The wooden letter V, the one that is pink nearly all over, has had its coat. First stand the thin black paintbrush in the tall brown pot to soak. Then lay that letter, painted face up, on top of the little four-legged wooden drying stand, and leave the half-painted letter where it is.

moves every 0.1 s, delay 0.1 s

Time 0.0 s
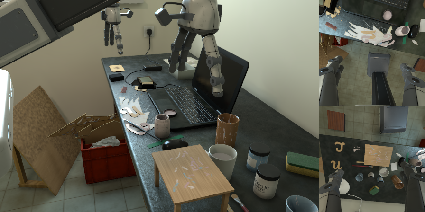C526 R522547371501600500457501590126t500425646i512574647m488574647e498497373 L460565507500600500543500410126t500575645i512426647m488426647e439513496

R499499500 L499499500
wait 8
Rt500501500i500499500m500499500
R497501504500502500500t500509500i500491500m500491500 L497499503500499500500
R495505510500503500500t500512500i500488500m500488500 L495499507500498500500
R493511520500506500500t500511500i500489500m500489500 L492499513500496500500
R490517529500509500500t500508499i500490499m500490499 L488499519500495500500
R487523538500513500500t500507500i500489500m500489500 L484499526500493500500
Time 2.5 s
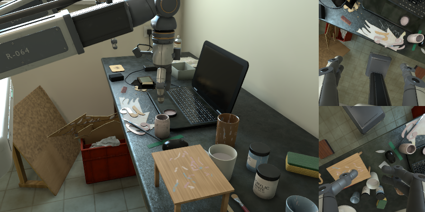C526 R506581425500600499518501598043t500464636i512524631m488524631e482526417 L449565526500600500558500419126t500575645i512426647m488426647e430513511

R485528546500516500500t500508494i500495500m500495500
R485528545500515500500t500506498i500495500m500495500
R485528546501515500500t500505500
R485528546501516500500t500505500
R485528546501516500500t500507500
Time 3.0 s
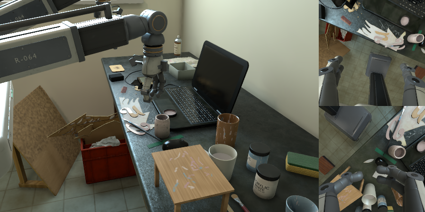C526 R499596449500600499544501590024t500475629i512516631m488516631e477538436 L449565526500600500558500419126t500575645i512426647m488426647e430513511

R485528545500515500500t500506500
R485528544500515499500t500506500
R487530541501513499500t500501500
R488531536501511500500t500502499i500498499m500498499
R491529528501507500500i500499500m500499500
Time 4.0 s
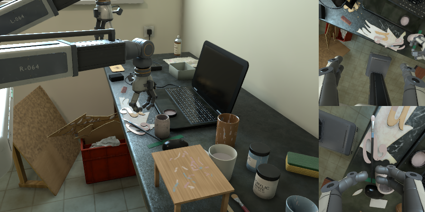C526 R490621478500600500567500574014t500483629i512515631m488515631e471558460 L449565526500600500558500419126t500575645i512426647m488426647e430513511

R499499499500500500500
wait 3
R500498499 L499498499
R500497499 L499497498
R499497499
L499498499
hold
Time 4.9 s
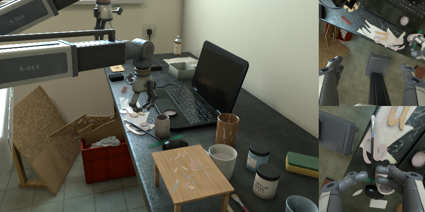C526 R490621478500600500567500574015t500483629i512516631m488516631e471558460 L449565525500600500558500419126t500575645i512426647m488426647e430512510

hold
R500502500500502500500i500499500m500499500
R500507500500503500500
R499516500500504500500
R499524500500504500500
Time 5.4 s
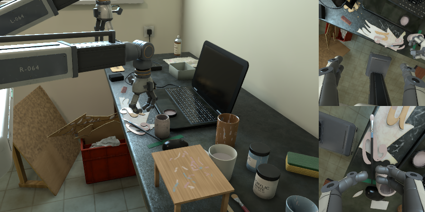C526 R490624478500600500569500572014t500483630i512515631m488515631e471561460 L449565526500600500558500419126t500575645i512426647m488426647e430512510

R499531500500504500500t500501500
R499535500
R499534500
R499530499
R499521499
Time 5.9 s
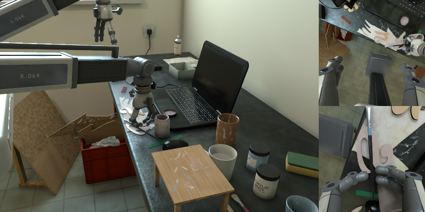C526 R490641478500600500572500569013t500484629i512515631m488515631e472575461 L449565526500600500558500419126t500575645i512426647m488426647e430512510

R500514499
R500508500
hold
R499500499
R499500499
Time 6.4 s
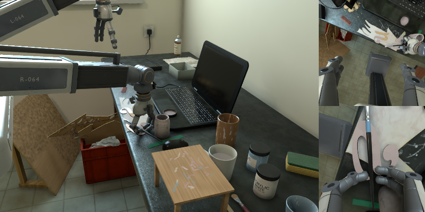C526 R490645478500600500572500569013t500484629i512514630m488515631e472578461 L449565526500600500558500419126t500575645i512426647m488426647e430512510

Ri500501501
Rt500499500
hold
Rt500505500i500496501m500495500
Rt500505500
Ri500496500m500495500
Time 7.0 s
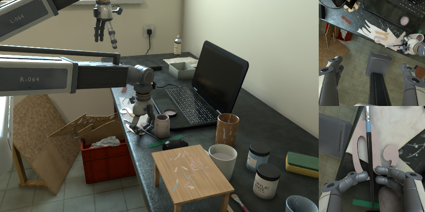C526 R490645478500600500572500569010t500486629i512513630m488513631e472578461 L448565526500600500558500419126t500575645i512426647m488426647e430512510

Rt500504500i500495500m500495500
Rt500499500m500495500
Ri500501500m500499499
Rt500501498i500500499m500499498
Rt500504498
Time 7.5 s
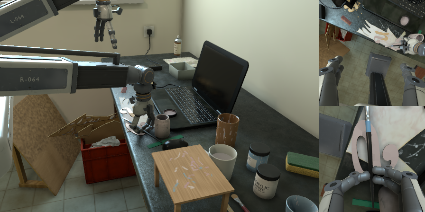C526 R490645478500600500572500569004t500487630i512509630m488508631e472579461 L449565526500600500558500419126t500575645i512426647m488426647e430512510

R499498499i500499500m500498499
R499496499i500499501
R500492500
R500486500i500498500
R500477500
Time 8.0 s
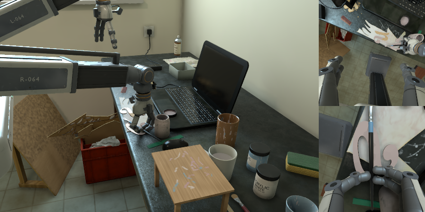C526 R490644478500600500572500570003t500489629i512510630m488508630e472576461 L449565526500600500558500419126t500575645i512426647m488426647e430512510

R499468499
R499461499t500503499i500498499
R501456499500500499500
R506455498499500498500
R513457496498498495500i500497499
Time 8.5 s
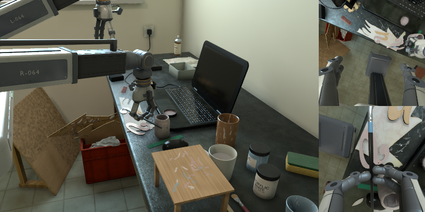C526 R490626478501600500572500570002t500490629i512509630m488508630e471561460 L449565526500600500558500419126t500575645i512426647m488426647e430512510

R523462493496497492500
R532466490494495489500m500497499
R540469488492494487500
R544471487492494485500
R546471487492494484500
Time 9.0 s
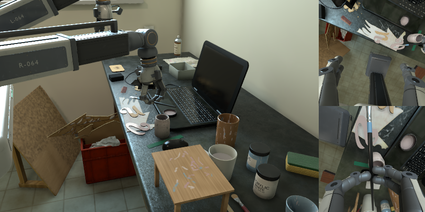C526 R506608473518598491566495575002t500489629i512509630m488508630e476548462 L449565526500600500558500419126t500575645i512426647m488426647e430512510

R547471486492493484500
R547471486491493484500
R546472486491493483500
R546473486492493483500
R547475486492493484500
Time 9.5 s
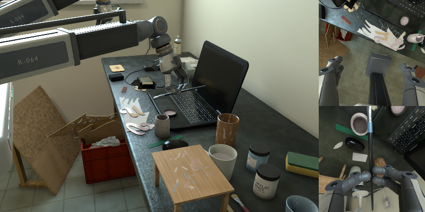C526 R530594466545587481554490583002t500489629i512509630m488508630e484542461 L449565526500600500558500419126t500575645i512426647m488426647e430512510

R549479485492493484500
R550483485492494484500
R551487484492494484500
R552491484492494485500
R553493484492493485500
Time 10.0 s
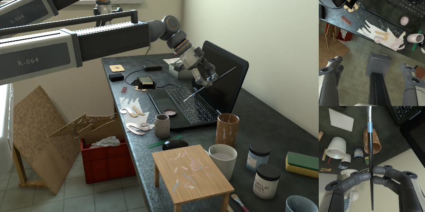C526 R557585459569569476542489590002t500489629i512509630m488508630e495545458 L449565526500600500558500419126t500575645i512426647m488426647e430512510

R553494484492493485500
R549494484493494485500
R543495486494495487500
R533496489496496490500
R523496492497497493500i500497498m500498500
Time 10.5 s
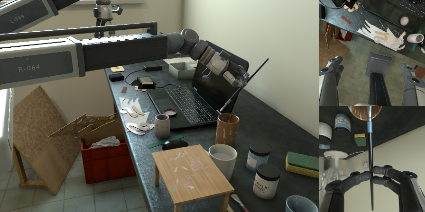C526 R582582452585548477530493595002t500489629i512509630m488508630e509553452 L449565526500600500558500419126t500575645i512426647m488426647e430512510

R512497495498498496500
R504498498
hold
hold
hold
hold
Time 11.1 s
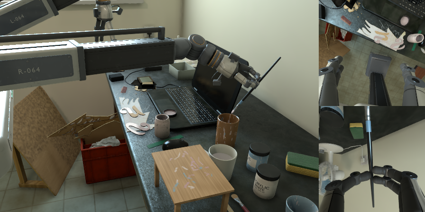C526 R587581450587543478528493596002t500489629i512509630m488508631e511554451 L449565526500600500558500419126t500575645i512426647m488426647e430512510

R498502499500500499500
R497506500
R495514501499500498500
R493519502498499498500
R490527502498499498500
R489531503499500498500
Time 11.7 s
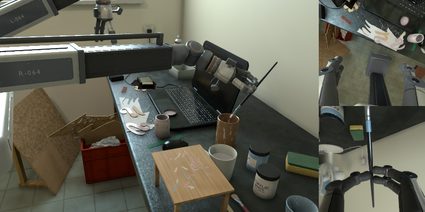C526 R585588451589541478527494596002t500489629i512509630m488508631e508563452 L449565526500600500558500419126t500575645i512426647m488426647e430512510

R488534504499500498500
R488533505499500498500
R489531504
R490527503500500499500
R492521502
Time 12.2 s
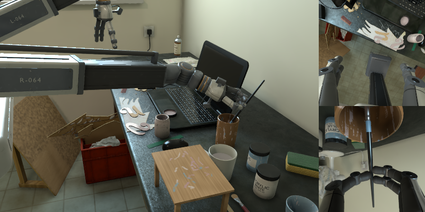C526 R580605453590538477527495596002t500489629i512509630m488508631e503579454 L449565526500600500558500419126t500575645i512426647m488426647e430512510

R494515502
R496509501
R497504500t500502499i500498499
R498500500t500501500i500499500m500499500
R499499500t500499500i500501500m500501500
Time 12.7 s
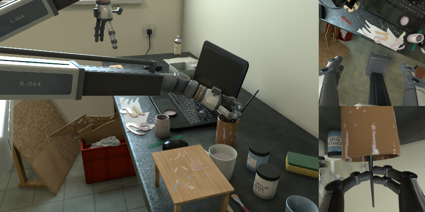C526 R578612454590537477527495596002t500489630i512509630m488508631e502583455 L449565526500600500558500419126t500575645i512426647m488426647e430512510

Rt500498500i500502500m500502500
Rt500496500i500504500m500504500
Rt500495500i500505500m500505500
Rt500494499i500507500m500508499
Rm500506499
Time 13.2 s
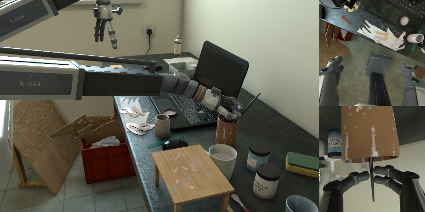C526 R578612454590537477527495596011t500485630i512513630m488513632e502583455 L449565526500600500558500419126t500575645i512426647m488426647e430512510

Rt500498500
hold
hold
R499499499
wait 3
R494498501501500501500
R488497503502501503500
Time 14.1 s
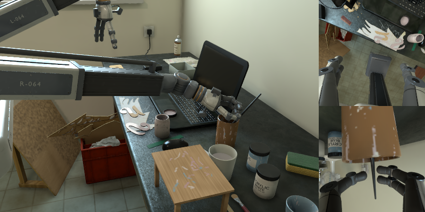C526 R578612454590538477527495596018t500482630i512517630m488518631e501583455 L449565526500600500558500419126t500575645i512426647m488426647e430512510

R477495505503502507500
R468494507504504510500
R457493510506505513500
R449494512508505515500
R445494513508505516500
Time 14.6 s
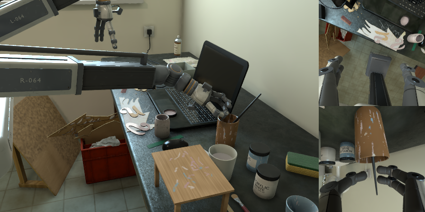C526 R562611458582553476533492594018t500482630i512517630m488518631e490572458 L449565526500600500558500419126t500575645i512426647m488426647e430512510

R444495513508506516500
R444496513508506516500
R443496512508506516500
R443499512508506517500
R444501512508506517500
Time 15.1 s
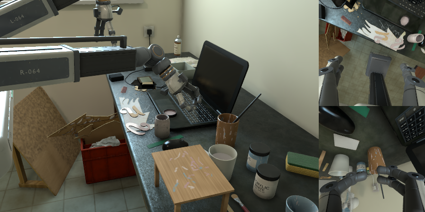C526 R534610465562576478544490589018t500482630i512517630m488518631e476560461 L449565526500600500558500419126t500575645i512426647m488426647e430512510

R445506512508506516500
R446509512507506516500
R446513512507506516500
R446514512508505516500
R446515511508505516500
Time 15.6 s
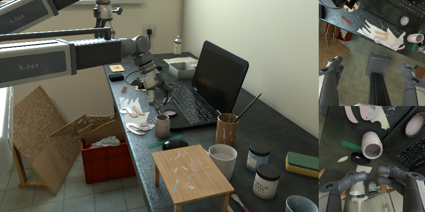C526 R506615471537592484555492583018t500482630i512517630m488518631e464557462 L449565526500600500558500419126t500575645i512426647m488426647e430512510

R448515511508505516500
R455519510507506516500
R464523508507506515500
R476526505507505513500
R486526503506504511500
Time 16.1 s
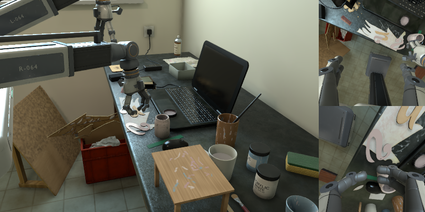C526 R482625477511599495564497577018t500482630i512517630m488518631e459563461 L449565526500600500558500419126t500575645i512426647m488426647e430512510

R494521501504502508500
R498514500503501505500
R499507499
hold
hold
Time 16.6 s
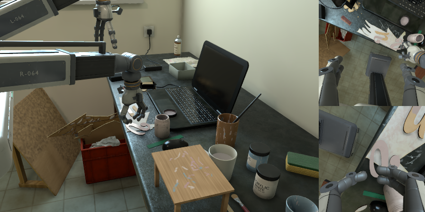C526 R480634478500600500566500575018t500482630i512517630m488518631e462569459 L449565526500600500558500419126t500575645i512426647m488426647e430512510

hold
R500501500500501500500
R499506500
R499512500500501500500
R498517500500502500500
R499520500
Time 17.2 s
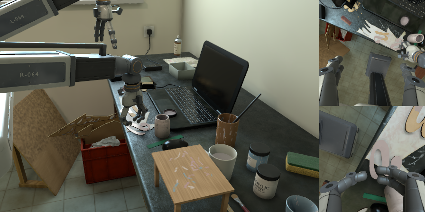C526 R480637478500600500567500574018t500482630i512517630m488518631e462572460 L449565526500600500558500419126t500575645i512426647m488426647e430512510

R499520500500501500500
R499516500
R499511500
R499506500
R499503499
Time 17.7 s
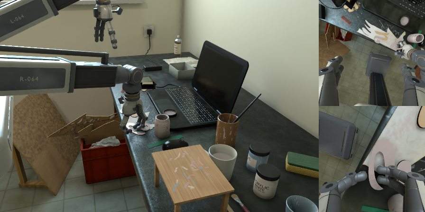C526 R479646478500600500568500573018t500482630i512517630m488517631e462579460 L449565526500600500558500419126t500575645i512426647m488426647e430512510

Ri500501501
R499501499
hold
Ri500501502
hold
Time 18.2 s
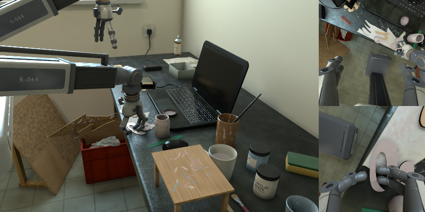C526 R479646478500600500568499573018t500482630i512517630m488517630e462579460 L448565526500600500558500419126t500575645i512426647m488426647e430512510

hold
Rt500505500i500496502m500496501
Ri500496501
Rt500505500i500496501m500495500
Rt500504500i500496501m500498500
Rt500498500i500496501m500501500
Rt500499499i500500501m500499499
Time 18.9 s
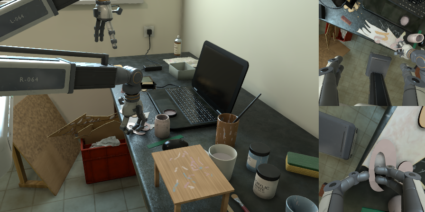C526 R479646478501600500568499573009t500487630i512512630m488514631e462579460 L448565526500600500558500419126t500575645i512426647m488426647e430512510

Rt500501498i500499499m500497498
Rt500503498
hold
R499499499
R499497499
R500495499i500499500
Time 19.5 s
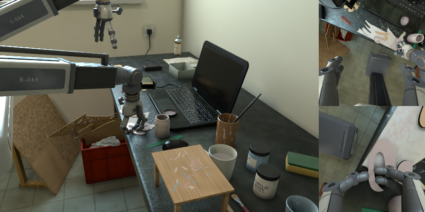C526 R479646478500600500568500573009t500486629i512512629m488513630e462579460 L448565526500600500558500419126t500575645i512426647m488426647e430512510

R500491499m500497500
R499486499
R498479500
R498472500i500498499m500497499
R498467500t500503499
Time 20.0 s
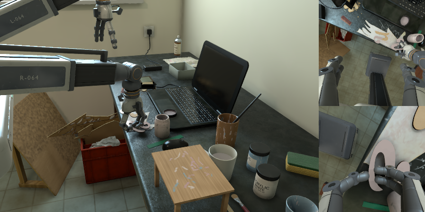C526 R479640478500600500568500573009t500486629i512512630m488513631e462572460 L449565526500600500558500419126t500575645i512426647m488426647e430512510

R498463500
R498464500
R498468500
R498475499
R498483499
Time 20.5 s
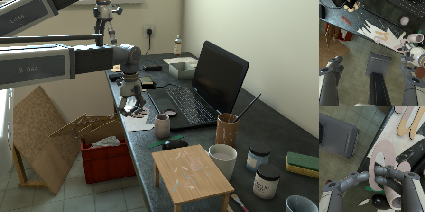C526 R478623478500600500568500573008t500486629i512512630m488513631e461559459 L449565526500600500558500419126t500575645i512426647m488426647e430512510

R499490499
hold
hold
hold
hold
R502498494
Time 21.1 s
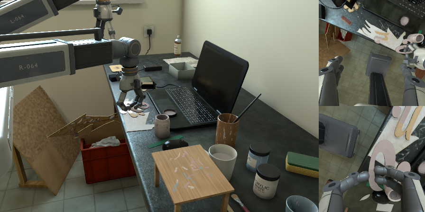C526 R478620478500600500568500573008t500486629i512512630m488513631e461557459 L449565526500600500558500419126t500575645i512426647m488426647e430512510

R504496487
R509493475
R514490465
R518488455
R520487449
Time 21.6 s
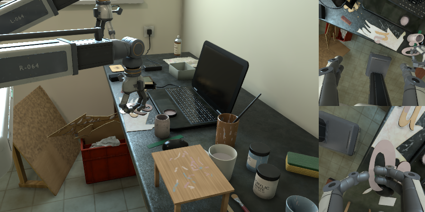C526 R484617465500600500568500573008t500486629i512512630m488513631e464554448 L449565526500600500558500419126t500575645i512426647m488426647e430512510

R521486446
R522487446
R522488446
R522490446
R522491445
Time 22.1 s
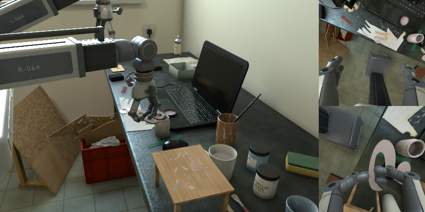C526 R495611437500600500568500573008t500486629i512512630m488513631e472550425 L449565526500600500558500419126t500575645i512426647m488426647e430512510

R522492445
R522493445
R522494445t500502500m500496498
R522495445500500500500
R522497446
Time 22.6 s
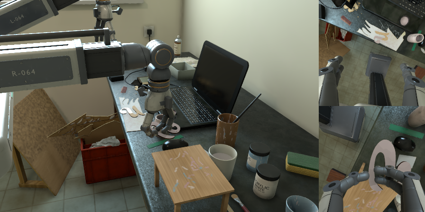C526 R507608409500600500568500573008t500486630i512512630m488512631e482548403 L449565525500600500558500419126t500575645i512426647m488426647e430512510

R522499446
R522502446
R521505448t500504498i500497499
R519508453
R514512464
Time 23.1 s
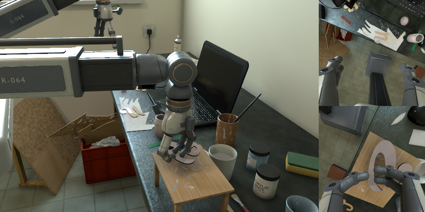C526 R518610383500600500568500573008t500486630i512511630m488512631e492549382 L449565525500600500558500419126t500575645i512426647m488426647e430512510

R510514475
R505513487
R501511494
R499507499
R499503500
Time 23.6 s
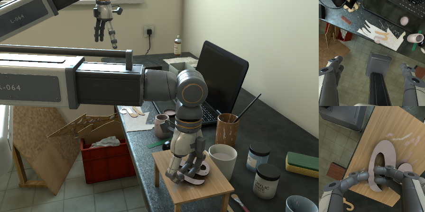C526 R521617376500600500568500573008t500486630i512511630m488512631e495555376 L449565525500600500558500419126t500575645i512426647m488426647e430512510

hold
R499500500
hold
hold
R499499500t500502499i500499499m500498499
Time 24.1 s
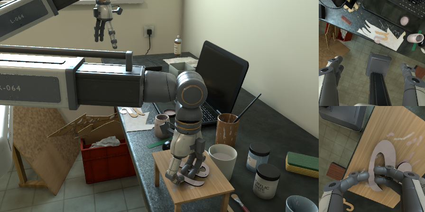C526 R521617376500600500568500573008t500486630i512511630m488512631e495555376 L449565525500600500558500419126t500575645i512426647m488426647e430512510

Rt500500501i500499500m500499500
R499498500t500498500i500502500m500502500
Rt500497500i500503500m500503500
R500497500t500495500i500505500m500505500
Rt500497500
R499495500
R499493500t500500499
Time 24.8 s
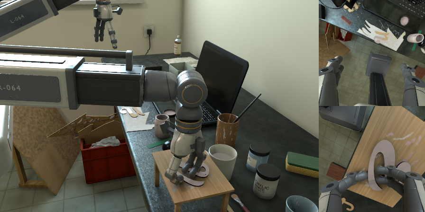C526 R521616376500600500568500573017t500482630i512516630m488516631e495554376 L449565525500600500558500419126t500575645i512426647m488426647e430512510

R499484500
R499474500t500497500i500504501m500503500
R499461500t500489501i500512501m500511500
R499453500t500489501
R499451500i500508500
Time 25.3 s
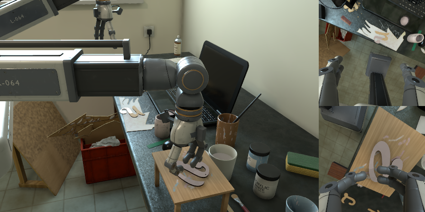C526 R521604376500600500568500573029t500476630i512523631m488522631e495542377 L449565525500600500558500419126t500575645i512426647m488426647e430512510

R499455500
R500466499
R500478499t500500499
R499490500
R499496500
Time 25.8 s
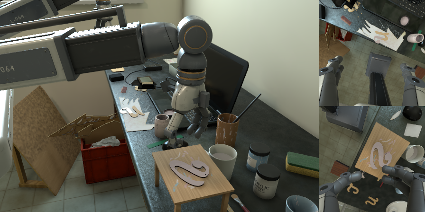C526 R521587376500600500568500573040t500471630i512528631m488528631e495530376 L449565525500600500558500419126t500575645i512426647m488426647e430512510

hold
hold
hold
hold
hold
